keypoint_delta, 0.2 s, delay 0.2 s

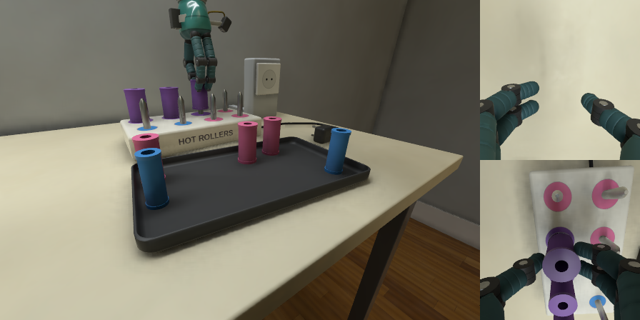R -92 30 491, 1 100 -1, 55 -1 -84, 30, tips 0 -24 145, 12 23 147, -12 24 147. L -421 -6 62, 2 100 1, -54 0 84, 46, tips 0 32 146, 12 -31 147, -12 -31 147. Base. Head -33 24. Camera 943, 0 41 91, 100 0 0

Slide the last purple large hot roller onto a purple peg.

R500510499508500488492500513t500507498i500494498m500493498 L500500500498500504502500496t500500500i500500500m500500500 B500500500
